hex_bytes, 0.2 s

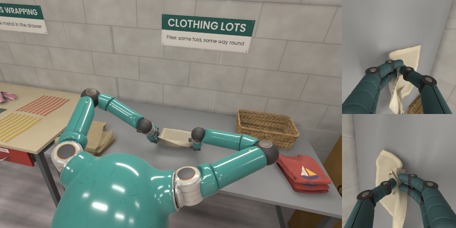R 178 750 909, 10 76 64, 6 64 -77, 2, tips 0 -13 146, 12 6 144, -12 6 145. L -54 740 944, 22 76 62, 17 -65 74, 0, tips 0 6 145, 12 1 145, -12 -5 147. Base. Camera 828, 2 52 85, 100 -4 0

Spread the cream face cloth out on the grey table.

7B89268138067FD849FFF8008008008008008008008008008086B5819800800800FFF800800800800800800800800800800800800
